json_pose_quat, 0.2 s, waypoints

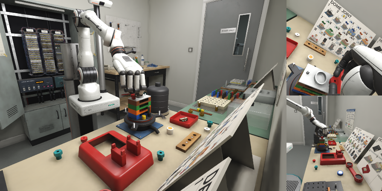R 601 12 165, 3 0 -100, 100 -2 3, 7, tips 25 46 154, 25 87 156, 9 62 104, -14 57 92, -30 56 84. Base. Camera 1123 -361 361, -74 61 -29, 63 77 1
{"arm": {"position": [0.601, 0.012, 0.165], "rotation": [0.012, 0.713, 0.701, 0.008], "gripper": 0.007, "thumb": [0.025, 0.046, 0.154], "index": [0.025, 0.087, 0.156], "middle": [0.009, 0.062, 0.104], "ring": [-0.014, 0.057, 0.092], "little": [-0.030, 0.056, 0.084]}, "base": [0.000, 0.000, 0.000]}

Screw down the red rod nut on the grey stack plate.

{"arm": {"position": [0.600, 0.013, 0.165], "rotation": [0.010, 0.760, 0.649, 0.006], "gripper": 0.000, "thumb": [0.028, 0.070, 0.142], "index": [0.030, 0.062, 0.141], "middle": [0.009, 0.062, 0.099], "ring": [-0.014, 0.057, 0.088], "little": [-0.029, 0.057, 0.080]}}
